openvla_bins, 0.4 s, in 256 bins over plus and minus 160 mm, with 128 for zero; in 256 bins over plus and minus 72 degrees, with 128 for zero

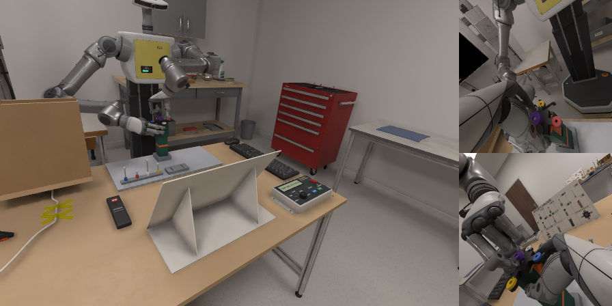R -340 -123 1099, 73 10 68, 60 39 -70, 39, tips 14 22 134, 26 77 136, 7 78 135, -11 47 60. L -333 -167 1083, -9 90 42, 92 24 -31, 14, tips 16 -29 122, 18 -71 124, 7 -48 70, -11 -46 62. Base. Camera 557, 10 -90 -42

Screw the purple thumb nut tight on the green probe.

128 128 128 128 128 128 59 128 128 128 128 128 128 128 128 128 128 128 128 129 128 128 135 57 95 43 128 130 128 128 125 128 128 128 128 128 128 128 128 128 128
